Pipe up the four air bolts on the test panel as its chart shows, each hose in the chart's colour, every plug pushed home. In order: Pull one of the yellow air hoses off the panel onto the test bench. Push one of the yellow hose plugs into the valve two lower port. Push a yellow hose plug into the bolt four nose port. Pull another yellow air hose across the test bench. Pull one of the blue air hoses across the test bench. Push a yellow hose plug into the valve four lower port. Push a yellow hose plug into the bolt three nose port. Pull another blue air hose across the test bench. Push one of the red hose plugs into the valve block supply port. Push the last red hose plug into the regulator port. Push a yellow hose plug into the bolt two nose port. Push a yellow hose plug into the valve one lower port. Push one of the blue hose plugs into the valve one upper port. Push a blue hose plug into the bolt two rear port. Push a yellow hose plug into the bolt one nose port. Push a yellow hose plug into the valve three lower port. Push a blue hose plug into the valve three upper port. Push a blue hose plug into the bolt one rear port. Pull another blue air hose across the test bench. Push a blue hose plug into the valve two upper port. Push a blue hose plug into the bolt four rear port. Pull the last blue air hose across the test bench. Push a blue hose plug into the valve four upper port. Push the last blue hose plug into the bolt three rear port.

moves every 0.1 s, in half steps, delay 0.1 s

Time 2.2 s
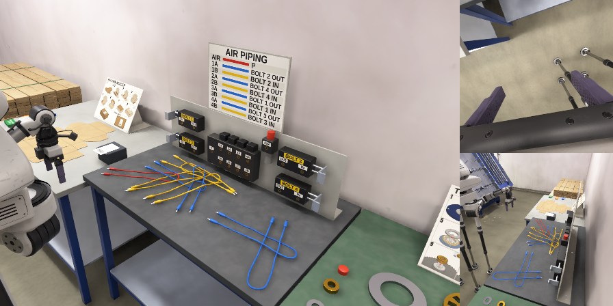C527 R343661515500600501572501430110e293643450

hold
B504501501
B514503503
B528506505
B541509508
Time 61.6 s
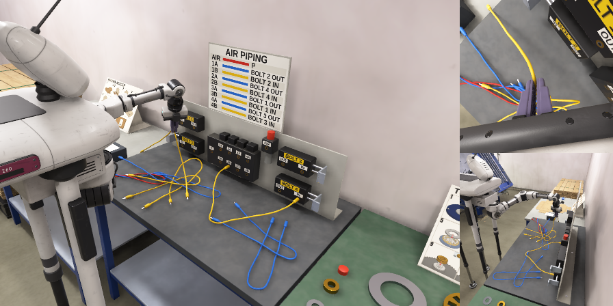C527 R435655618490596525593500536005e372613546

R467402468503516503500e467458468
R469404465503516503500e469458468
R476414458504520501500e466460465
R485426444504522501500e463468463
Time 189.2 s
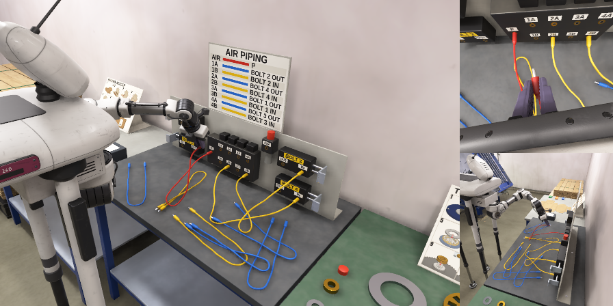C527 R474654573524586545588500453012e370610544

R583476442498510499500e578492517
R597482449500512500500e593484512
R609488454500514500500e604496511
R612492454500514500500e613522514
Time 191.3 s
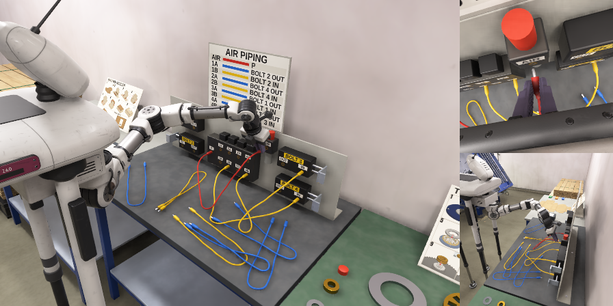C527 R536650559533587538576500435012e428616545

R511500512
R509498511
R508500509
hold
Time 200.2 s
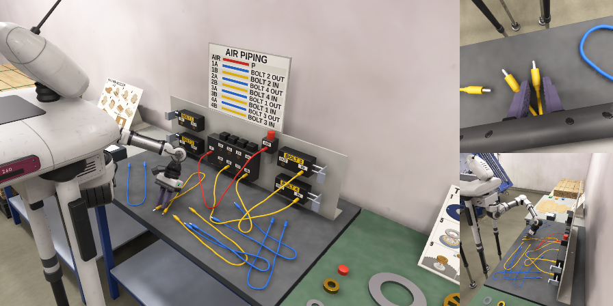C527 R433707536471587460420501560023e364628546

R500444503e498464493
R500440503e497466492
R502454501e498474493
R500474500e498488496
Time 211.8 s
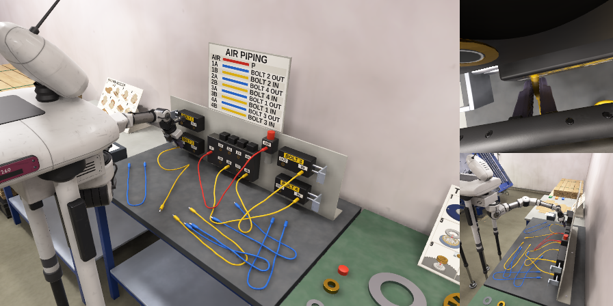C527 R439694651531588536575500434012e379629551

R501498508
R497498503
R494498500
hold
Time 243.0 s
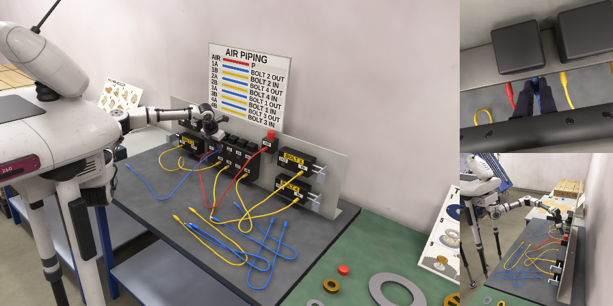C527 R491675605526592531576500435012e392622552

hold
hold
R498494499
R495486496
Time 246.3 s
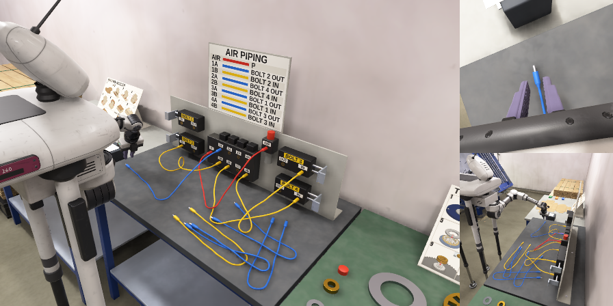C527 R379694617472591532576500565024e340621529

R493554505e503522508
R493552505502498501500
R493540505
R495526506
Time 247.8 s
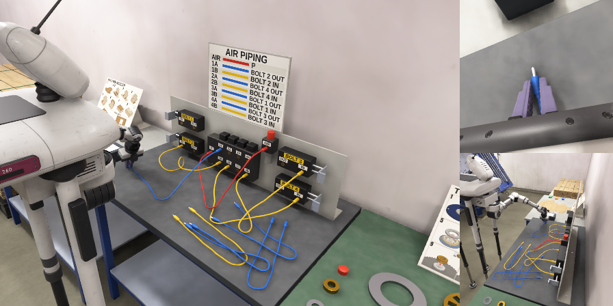C527 R377708619472590532575500566012e340628531

hold
R498496496
R504486493
R521466494500508500500
R538452493500520500500e503470497
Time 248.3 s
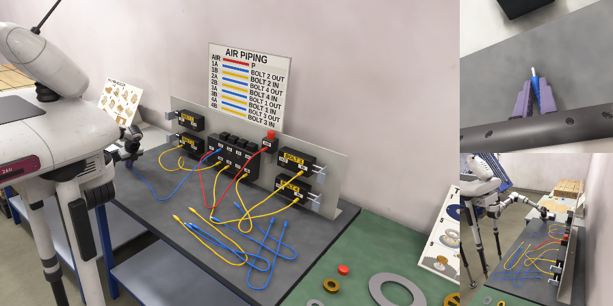C527 R378705618472590533576500565012e340626531

R555446498498534499500e505464497
R568444504498544499500
R577444506500548500500
R580444506500550500500
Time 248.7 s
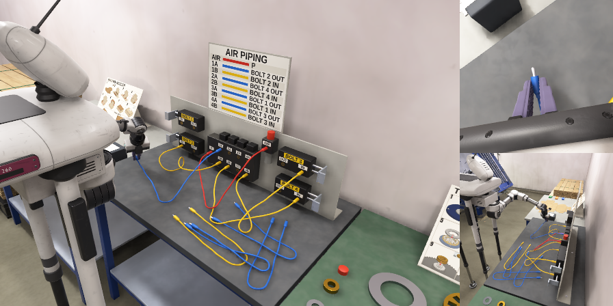C527 R390694618481591538590500543012e341621530

R578444505500552500500e513478503
R578444505498552499500
R581448507498552499500
R583460509500552500500
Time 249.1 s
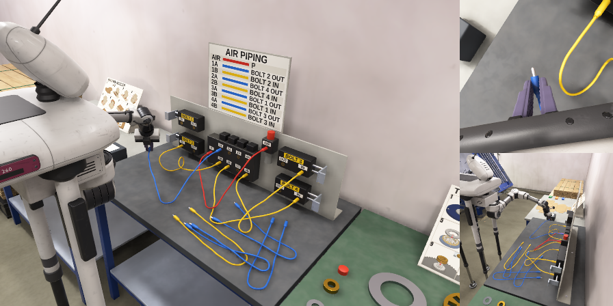C527 R408682619497591542600500506012e344617531

R587476512501554498500e527510524
R593488515501556498500e533518529
R595494516500558500500e542524534
R593502518500558500500e548530536
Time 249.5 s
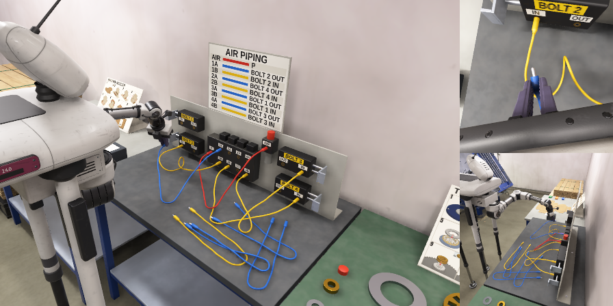C527 R427677621514591540594500465012e350619537

R585512521500550500500
R572522523500538500500
R554536526501522498500
R536546526501510498500
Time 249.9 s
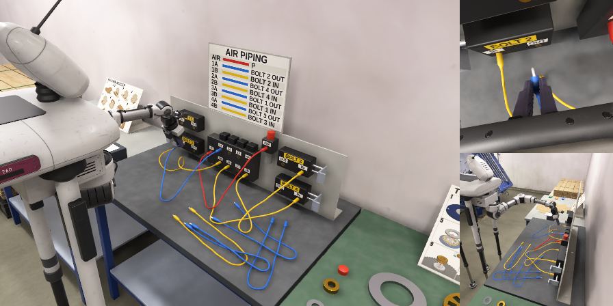C527 R444680626526591532577500436012e361626545

R518550519e527524515
R509546511
R505534507
R503522503
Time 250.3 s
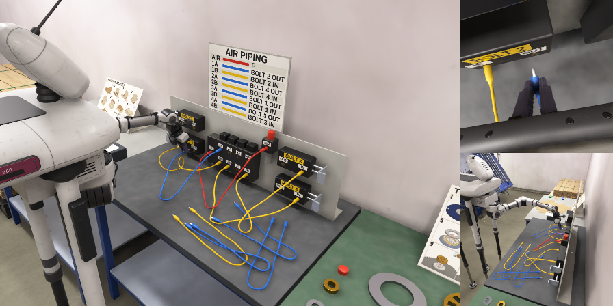C527 R448691630528591532575500434012e367632548

R502510501
hold
hold
R506502502497500503500
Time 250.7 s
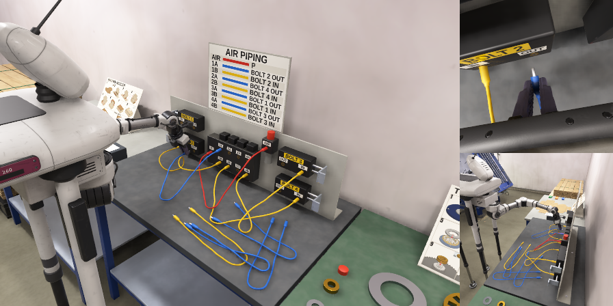C527 R449693630528591532575500434012e368634548

R516504506492500506500
R521504510492500506500
R519502514495500506500
R517500514
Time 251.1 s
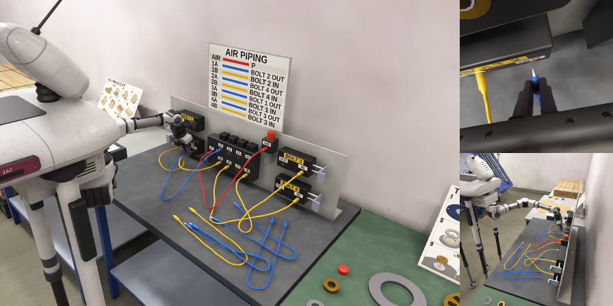C527 R452694632524593528575500434012e373635550

R517500514
R511500512
R509498511
hold
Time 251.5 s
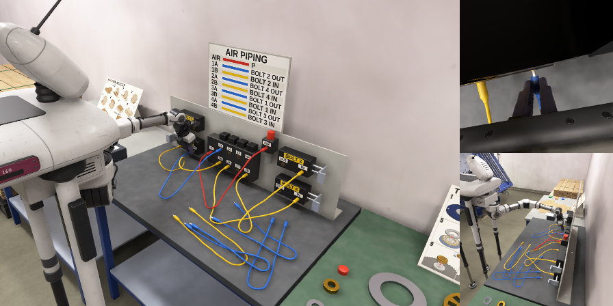C527 R454693634523594526575500434012e379635552

hold
hold
R506500508
R511500512
R514500517
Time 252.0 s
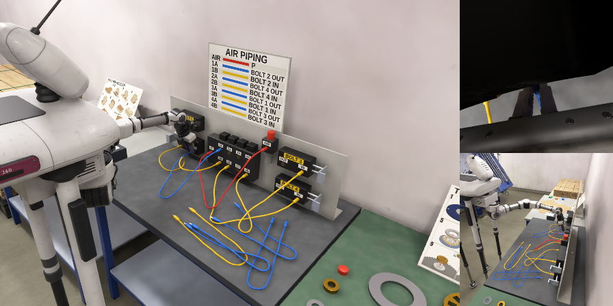C527 R455694635523594526575500434012e381635552

R515500519
R514500517
Re507494501
R508500509
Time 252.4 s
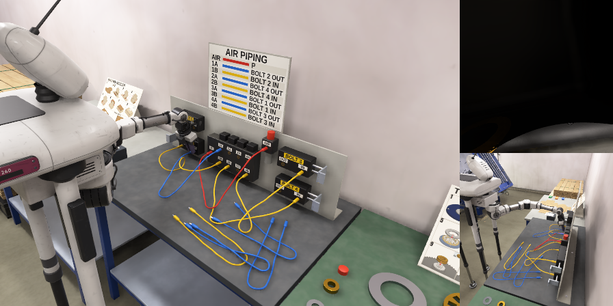C527 R456693636522594525575500434012e384636553

R503500505
R500500500
R497500497
hold
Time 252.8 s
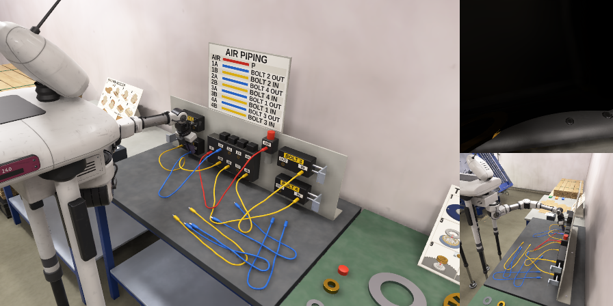C527 R456694636523594527575500434012e382635552

R497498497
hold
hold
R497498497500500500511
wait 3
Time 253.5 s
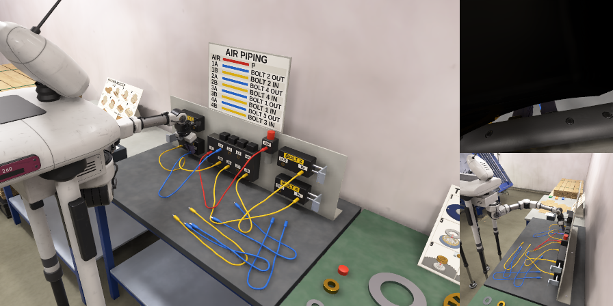C527 R456694636524593528575501434014e381635552

hold
hold
R498496499
R497486495
R492470488
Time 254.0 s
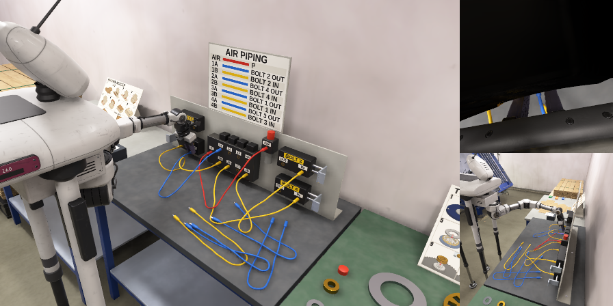C527 R455693635523593528575500434023e380635552

R486454480500498500500
R483448461500494500500e458464484
R479452436500488500500e442452476
R480456413500480500500e433448468
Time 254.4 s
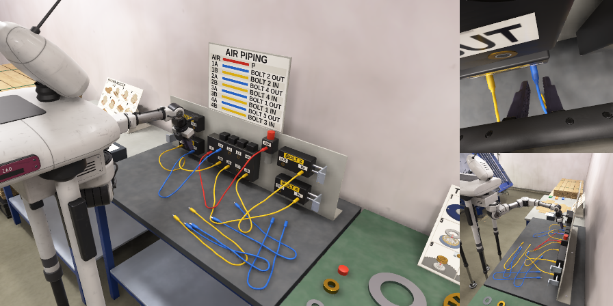C527 R453684630523593528577501436023e374629550

R486456397498474499500e437444463
R498454392498470499500e458436466
R514456390500464500500e480438472
R522466387500460500500e492468485
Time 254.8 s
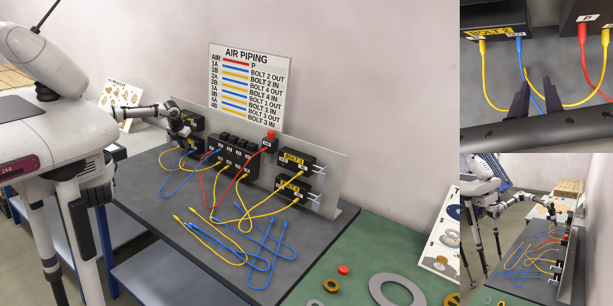C527 R450675609518593533587500451023e362617543

R521484385500458500500e500486494
R516500381501460498500e503504503
R510512379503460500500e509502505
R506520378500462500500e519492506
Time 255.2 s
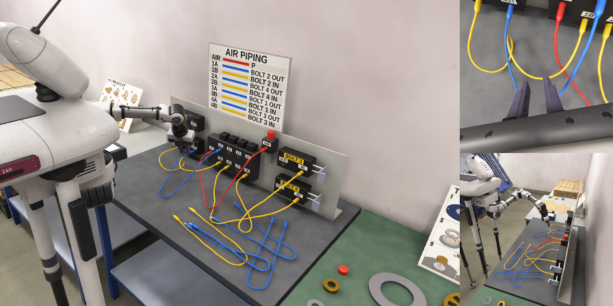C527 R454670584508592538598500479023e361612541

R504528376500462500500e528512517
R503534378502462501500e539524526
R506540381502464501500e556514527
R506542381500464500500e568502525
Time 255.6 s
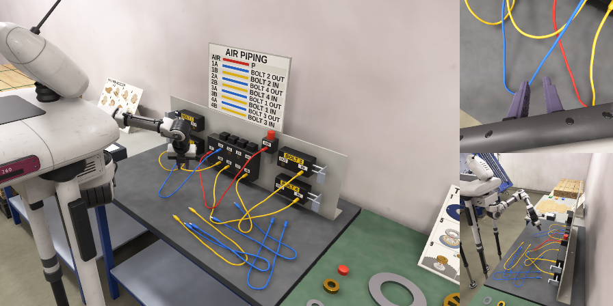C527 R454676558497591540600500507023e366614544

R506540381500464500500e582500524
R503534381500464503503e595500522
R503524381500464503500e605500517
R502522398502468501500e596504512
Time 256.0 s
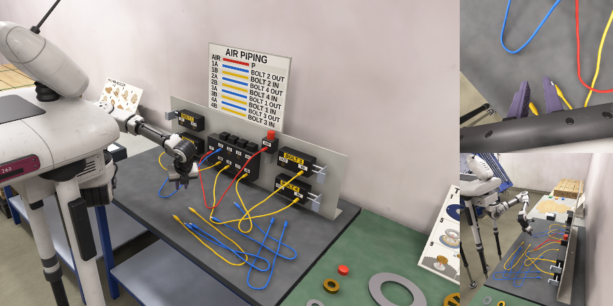C527 R455684532486591539594500533023e383614549

R496530425500474500500e573510508
R493534457500484500500e542516507
R493530486e513516506
R496522502497498500500
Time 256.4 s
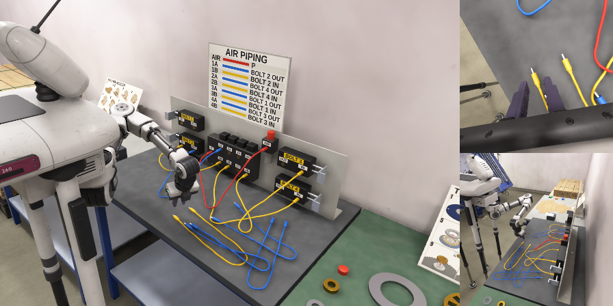C527 R455691516479590537586500551026e400615551

hold
R500502500500500500500
hold
hold
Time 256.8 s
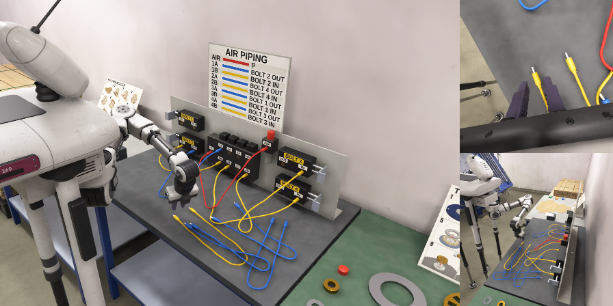C527 R454693516478591536586500552026e399617551

R500512500
R500526500
R497542500500498500500
R497554500
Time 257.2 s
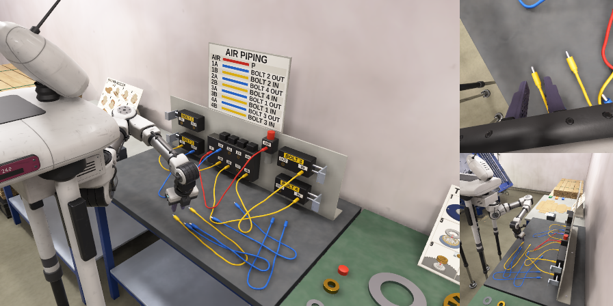C527 R454696516478591536586500551026e400619551

R496552502
R495540506e504516501
R495526506
R496516507
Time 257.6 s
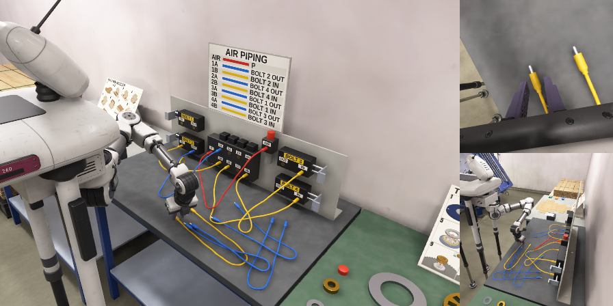C527 R453707517478591536585500552026e402625553

R499508504
hold
R500502500500500500474
hold
hold
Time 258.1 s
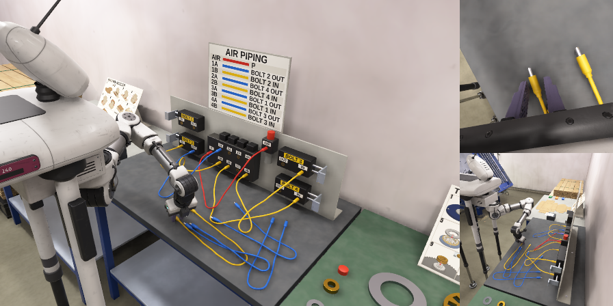C527 R453709517478591536585500552026e401625553

hold
hold
hold
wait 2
R500492497
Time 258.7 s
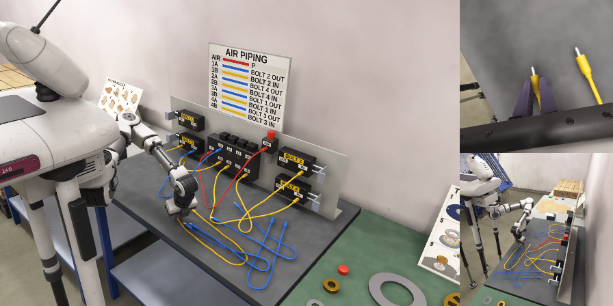C527 R453709518478591536585500552012e401625553

R500482494
R493468502
R481460515
R461458535
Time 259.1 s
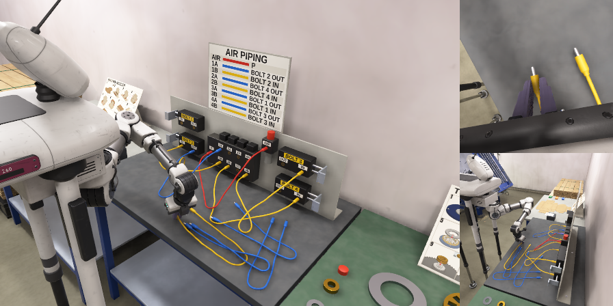C527 R452705517478591536585500552012e400623552

R445458550e395460480
R435460560500502500500e380458467
R433462561
R433462564
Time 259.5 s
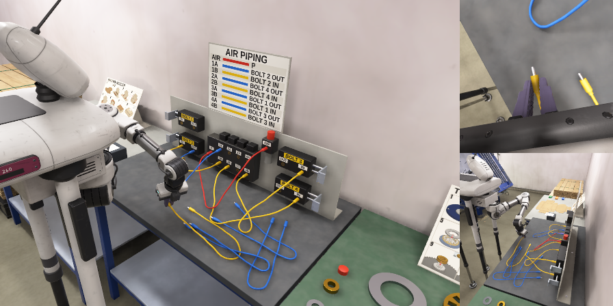C527 R441696527478591536586500551012e379615548

R433462564500502500500
R433462564e395478435
R433462564502502501500e405480433
R435462563502504501500e411510438
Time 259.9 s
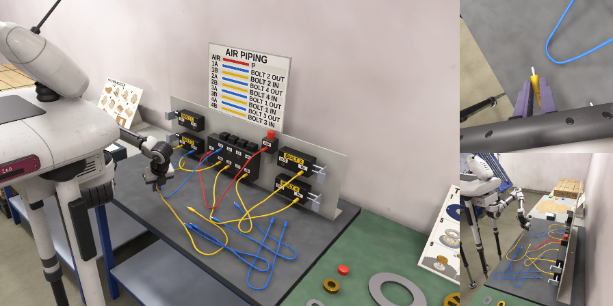C527 R427688541479591536586500550012e353610536

R435462563e414534443
R433462561500506500500e426526438
R433460561500510500500e434508432
R432460560503514500500e444504430
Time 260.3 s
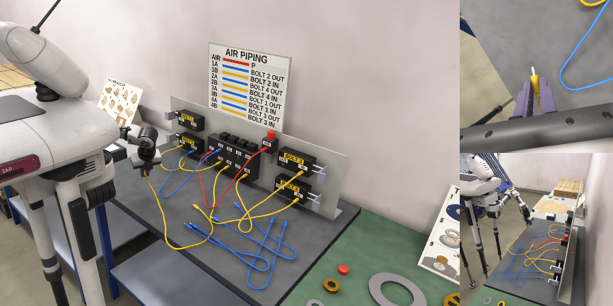C527 R411678556480591537589500546012e332614518

R433460558503516500500e453506435
R433458558500516500500e461508442
R432458560500516500500e468506448
R432458560500516500500
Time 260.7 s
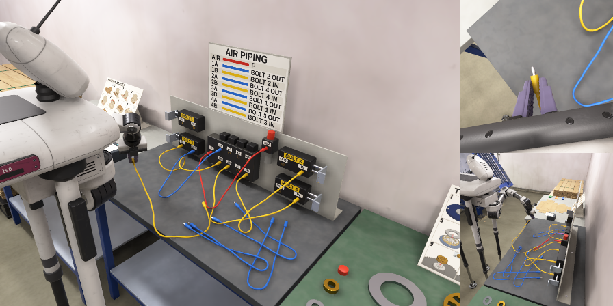C527 R398670567484591539593500537012e324616508

R433458558500518500500
R433460558502518501500
R436460561502518501500e490504481
R452462561500520500500e497502495
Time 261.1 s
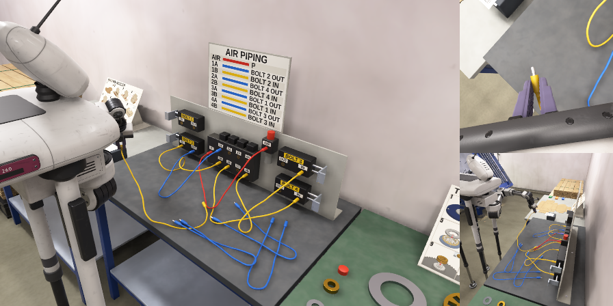C527 R383661580490591541597500525012e319618500

R473466561500526500500e504504511
R509476566502538501500e514510536
R542482571502546501500e524514555
R562486572500550500500e534514567
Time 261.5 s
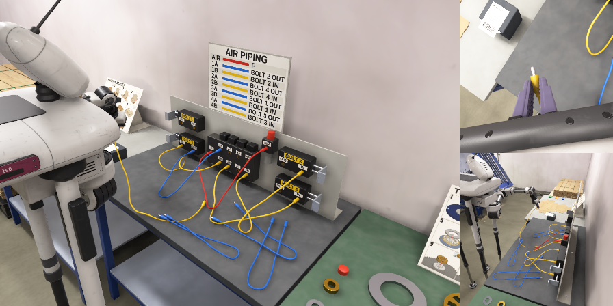C527 R377654594498591542600500504012e320619503

R569486570501552498500e542514571
R571488570503552500500e547512570
R573490572503548500500e554510571
R577500573500540500500e565510575
